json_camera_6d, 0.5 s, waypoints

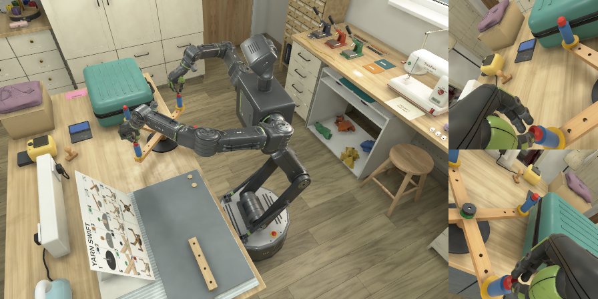R -252 -322 1635, 1 69 73, -96 20 -18, 4, tips 15 35 125, 24 52 126, 6 56 126, -10 40 66, -21 39 59. L -412 -47 1373, 0 69 72, 90 31 -30, 6, tips 15 -36 125, 24 -59 125, 6 -55 126, -10 -40 66, -21 -39 60. Base. Camera 1150, 0 -69 -72
{"right": {"position": [-0.252, -0.322, 1.635], "rotation": [0.273, 0.696, -0.664, -0.962, 0.204, -0.181], "gripper": 0.004, "thumb": [0.015, 0.035, 0.125], "index": [0.024, 0.052, 0.126], "middle": [0.006, 0.056, 0.126], "ring": [-0.010, 0.040, 0.066], "little": [-0.021, 0.039, 0.059]}, "left": {"position": [-0.412, -0.047, 1.373], "rotation": [0.434, -0.653, 0.620, 0.901, 0.313, -0.302], "gripper": 0.006, "thumb": [0.015, -0.036, 0.125], "index": [0.024, -0.059, 0.125], "middle": [0.006, -0.055, 0.126], "ring": [-0.010, -0.040, 0.066], "little": [-0.021, -0.039, 0.060]}, "base": [0.000, 0.000, 0.000]}

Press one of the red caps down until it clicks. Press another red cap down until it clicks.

{"right": {"position": [-0.252, -0.316, 1.641], "rotation": [0.272, 0.697, -0.664, -0.962, 0.204, -0.181], "gripper": 0.000, "thumb": [0.016, 0.048, 0.122], "index": [0.023, 0.047, 0.124], "middle": [0.006, 0.047, 0.123], "ring": [-0.010, 0.040, 0.064], "little": [-0.021, 0.039, 0.058]}, "left": {"position": [-0.411, -0.040, 1.380], "rotation": [0.434, -0.653, 0.621, 0.901, 0.312, -0.301], "gripper": 0.000, "thumb": [0.015, -0.044, 0.123], "index": [0.024, -0.052, 0.125], "middle": [0.006, -0.049, 0.124], "ring": [-0.010, -0.041, 0.066], "little": [-0.021, -0.039, 0.060]}, "base": [0.000, 0.000, 0.000]}
